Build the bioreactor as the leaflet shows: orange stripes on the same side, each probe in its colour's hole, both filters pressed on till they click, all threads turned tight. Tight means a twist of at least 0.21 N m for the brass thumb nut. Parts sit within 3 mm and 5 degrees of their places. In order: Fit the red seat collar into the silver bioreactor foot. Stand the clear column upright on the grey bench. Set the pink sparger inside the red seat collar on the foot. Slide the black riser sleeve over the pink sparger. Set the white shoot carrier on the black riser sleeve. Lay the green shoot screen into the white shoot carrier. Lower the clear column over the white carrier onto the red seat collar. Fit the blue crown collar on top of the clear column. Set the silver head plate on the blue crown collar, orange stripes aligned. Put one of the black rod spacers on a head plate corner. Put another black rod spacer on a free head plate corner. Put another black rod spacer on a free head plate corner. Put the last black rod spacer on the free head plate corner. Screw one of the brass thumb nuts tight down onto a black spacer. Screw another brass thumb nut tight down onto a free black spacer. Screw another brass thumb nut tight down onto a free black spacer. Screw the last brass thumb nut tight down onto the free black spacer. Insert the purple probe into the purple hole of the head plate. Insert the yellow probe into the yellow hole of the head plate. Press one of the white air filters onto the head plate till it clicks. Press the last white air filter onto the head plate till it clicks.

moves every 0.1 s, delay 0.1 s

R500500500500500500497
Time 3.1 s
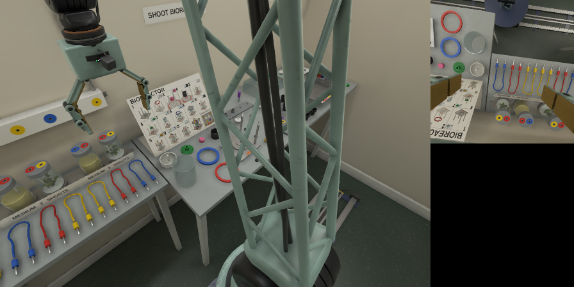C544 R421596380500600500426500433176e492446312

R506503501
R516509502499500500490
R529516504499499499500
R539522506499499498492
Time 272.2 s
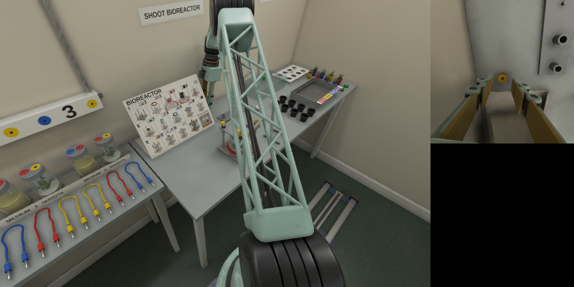C544 R483668518487599491554500416046e509530422

R500514500
R500517500
R500513500
R500511500
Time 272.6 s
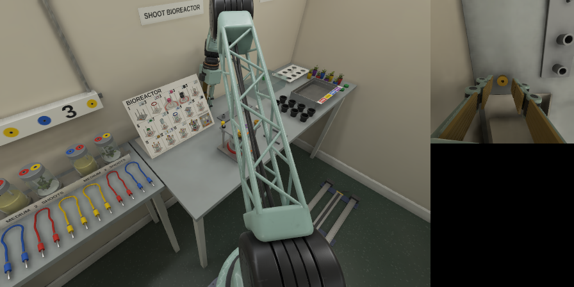C544 R483673518487599491554499416046e508533423

R500510500
hold
R501501500
R500500500500500500476
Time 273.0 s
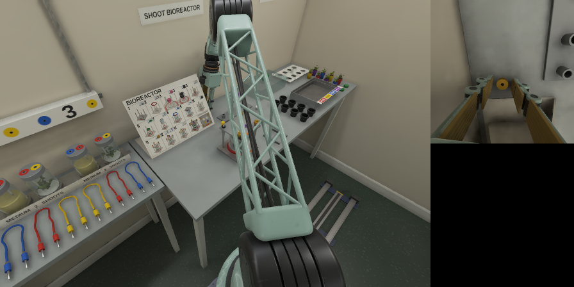C544 R483677518487599491554500416046e508535424

hold
hold
hold
hold
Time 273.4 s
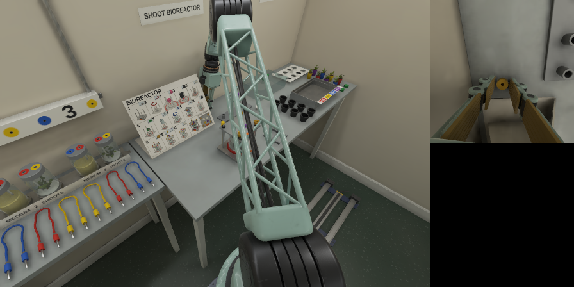C544 R483677518487599491554500416029e508535424

hold
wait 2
R502495500
R505488499
R512480496500499500500
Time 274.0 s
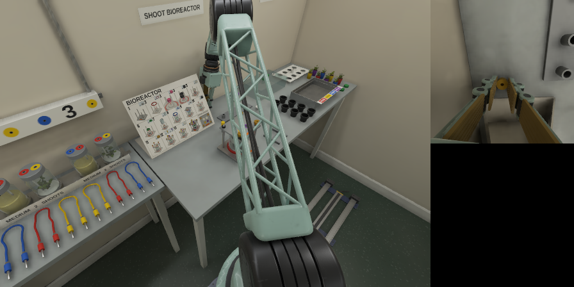C544 R483676518487599491554500416025e509534423

R519476492500497500500
R524469484500494500500
R526465476499492500500
R524463469499489500500
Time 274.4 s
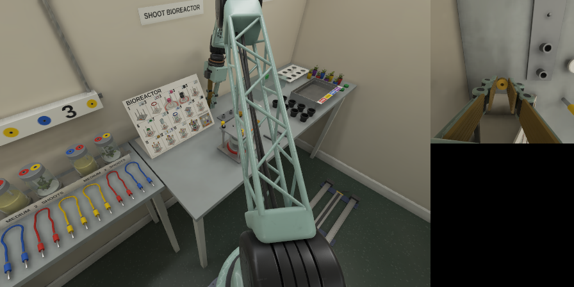C544 R492664513487599492559501419025e513524419

R521465465498487499500
R518467462498486499500
R515469460497486499500
R513471458497486499500
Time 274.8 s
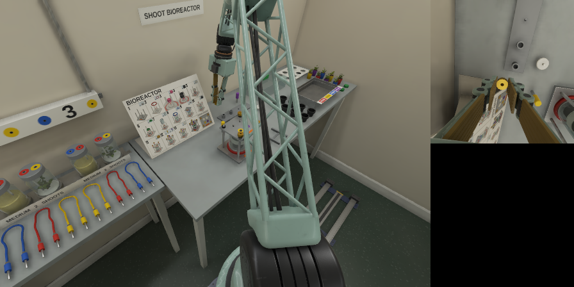C544 R500650498488599491573502431025e518505408

R512472456497485499500
R510474455498484499500
R509475454498485499500
R507477453497485499500
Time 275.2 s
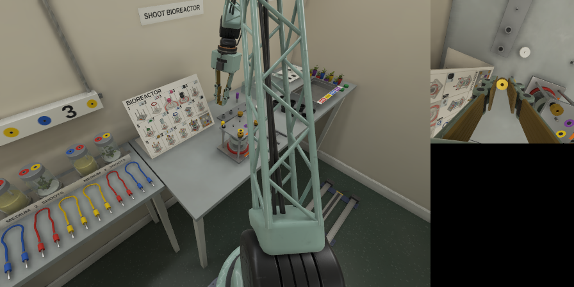C544 R505638479491599489586502449025e520488394

R506479452497485499500
R504483451497486499500
R503485449497486499500
R501489448497487499500
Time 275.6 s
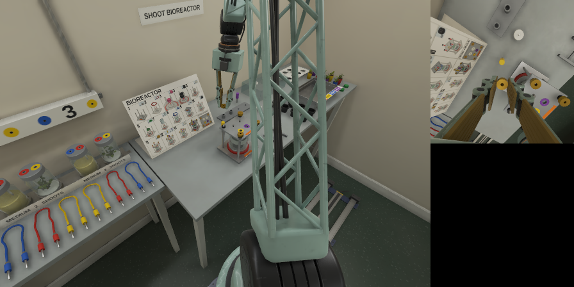C544 R508630458495599487595501468025e521475379

R500493449498489499500
R498499454498491500500
R497502460498494500500
R496506471497496500500
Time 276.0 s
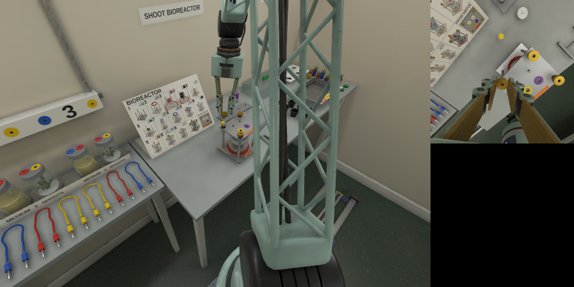C544 R508628437497599487598501483025e520464365

R497506481
R498504491
hold
hold
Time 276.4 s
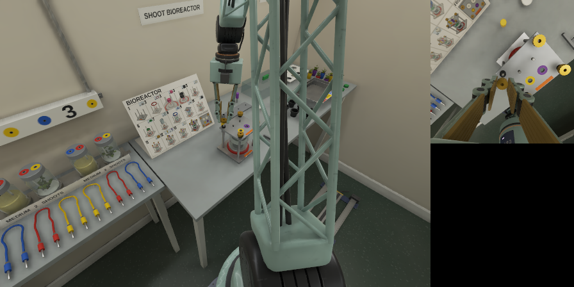C544 R507630430498599485599500485025e519462361

hold
R501506504
R501511507
R501513507
